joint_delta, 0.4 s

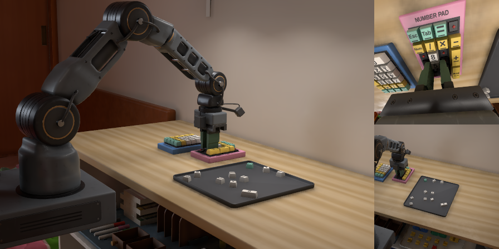R joints -6 38 89 0 53 6, 569 57 40, 1 0 -100, 1 -100 0, 17. Torso joints 375. Base. Camera -307 -1103 407, 55 81 -21, 83 -56 2

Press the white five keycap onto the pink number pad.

R500513498500494499491 T499 B500500500
